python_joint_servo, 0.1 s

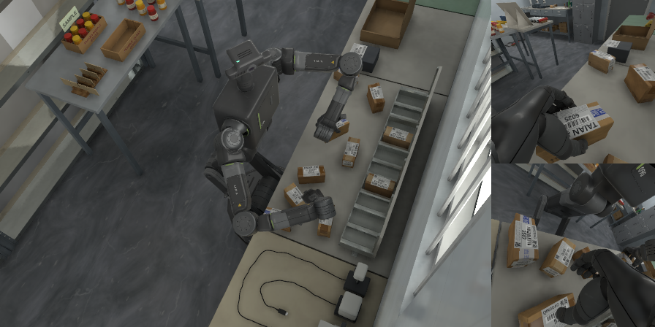R joints 54 51 -49 95 -74 106 76, 378 -254 168, 10 9 -99, -81 59 -3, 69, tips 15 4 124, 21 88 126, 4 88 126, -13 89 122, -27 90 109. L joints 95 16 -124 113 -84 104 65, 313 198 127, 36 40 -84, 75 -66 0, 52, tips 15 -12 124, 21 -79 126, 4 -79 125, -13 -78 122, -27 -86 109. Torso joints 368. Base. Camera 656 -985 1888, -32 41 -86, 89 43 -12
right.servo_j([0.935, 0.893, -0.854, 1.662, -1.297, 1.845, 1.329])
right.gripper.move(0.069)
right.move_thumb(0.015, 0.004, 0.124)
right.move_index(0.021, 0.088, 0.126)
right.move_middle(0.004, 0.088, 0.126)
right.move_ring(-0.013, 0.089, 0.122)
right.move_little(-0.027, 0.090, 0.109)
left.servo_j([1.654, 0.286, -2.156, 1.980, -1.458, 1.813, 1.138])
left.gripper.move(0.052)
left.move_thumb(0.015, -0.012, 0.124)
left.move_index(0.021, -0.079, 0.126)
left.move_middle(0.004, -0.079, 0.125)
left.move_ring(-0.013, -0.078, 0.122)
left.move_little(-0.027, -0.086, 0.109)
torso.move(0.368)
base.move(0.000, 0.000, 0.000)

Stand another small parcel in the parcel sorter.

right.servo_j([1.032, 0.878, -1.003, 1.630, -1.236, 1.888, 1.213])
right.move_thumb(0.015, 0.005, 0.125)
right.move_ring(-0.013, 0.090, 0.122)
right.move_little(-0.028, 0.091, 0.109)
left.servo_j([1.741, 0.389, -2.207, 2.014, -1.580, 1.816, 0.938])
left.gripper.move(0.037)
left.move_thumb(0.015, -0.025, 0.123)
left.move_index(0.021, -0.073, 0.125)
left.move_middle(0.004, -0.075, 0.125)
left.move_ring(-0.013, -0.077, 0.122)
left.move_little(-0.027, -0.087, 0.109)
